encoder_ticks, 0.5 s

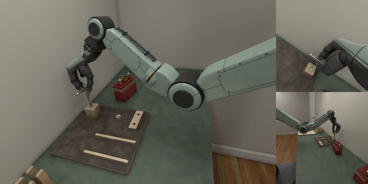R joints 12 48 78 8 -90 -10, 817 -109 984, 1 0 -100, 100 2 1, 12, tips 20 38 148, 31 68 150, 8 71 150, -13 49 72. Torso joints 567. Base. Camera 398 342 1302, 31 -78 -54, -94 -32 -9
2185,2599,2937,2136,1026,1930,12,20,38,148,31,68,150,8,71,150,-13,49,72,567,0,0,2048

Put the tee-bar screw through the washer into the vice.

2251,2662,2972,2194,914,1876,0,22,56,142,29,61,146,7,61,145,-13,50,68,567,0,0,2048
